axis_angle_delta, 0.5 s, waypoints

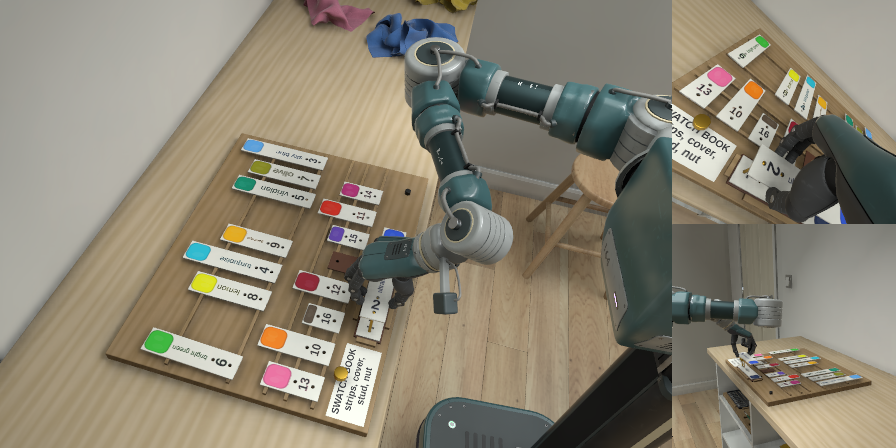R 406 13 87, 0 -4 -100, 99 -11 0, 35, tips 14 21 124, 24 71 125, 6 71 125, -10 43 56, -22 42 51. Base. Camera 442 506 815, 6 -65 -75, -98 -17 7

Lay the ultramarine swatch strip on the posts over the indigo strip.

position: 0.0 0.0 -1.3; rotation: 0.93 -0.38 0.03 0.5; gripper: 2.0; thumb: 0.1 1.8 -0.4; index: -0.1 -0.9 -0.2; middle: 0.0 -0.9 -0.3; ring: 0.0 0.0 0.0; little: 0.1 -0.1 0.1
base: 0.0 0.0 0.0
